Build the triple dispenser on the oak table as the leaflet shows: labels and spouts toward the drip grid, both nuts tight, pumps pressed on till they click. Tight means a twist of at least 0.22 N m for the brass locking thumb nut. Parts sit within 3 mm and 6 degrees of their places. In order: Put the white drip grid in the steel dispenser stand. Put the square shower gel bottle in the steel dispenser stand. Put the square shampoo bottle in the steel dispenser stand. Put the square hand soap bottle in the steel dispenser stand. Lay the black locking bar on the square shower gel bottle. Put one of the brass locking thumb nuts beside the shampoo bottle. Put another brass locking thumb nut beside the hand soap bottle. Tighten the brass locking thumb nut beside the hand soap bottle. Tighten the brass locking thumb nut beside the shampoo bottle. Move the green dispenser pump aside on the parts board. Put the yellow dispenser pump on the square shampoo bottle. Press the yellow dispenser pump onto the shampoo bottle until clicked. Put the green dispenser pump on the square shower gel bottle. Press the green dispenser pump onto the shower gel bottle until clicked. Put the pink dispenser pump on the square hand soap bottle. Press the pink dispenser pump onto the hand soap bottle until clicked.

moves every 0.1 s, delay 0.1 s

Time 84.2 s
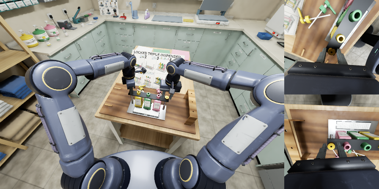C550 R539627351500600499400500508034e588550293 L481627364500600500524500403034e439545302

L499500499
R499499499500500501466 L500500499500500500465
hold
hold
hold
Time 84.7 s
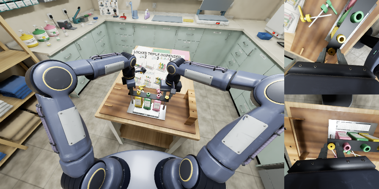C550 R539627351499600499400499507024e589550293 L481627364500600500526500403034e439545302

hold
hold
R499499499501512500500 L499499499501512500500e495503503
R499499499501533500500 L499499499501534500500
R499499499500548500500 L499499499500549500500
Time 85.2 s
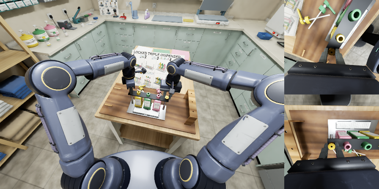C550 R539627351499600500404499529023e587549292 L481627364500600500503500400024e437546303

R499499499500553500500 L499499499500554500500
R499499499500554500500 L499499499500554500500
R499499499500552500500e493495499 L500499499500553500500e489508508
R499499499500552500500 L500499499500554500500
R499499499500554500500 L500499499500555500500
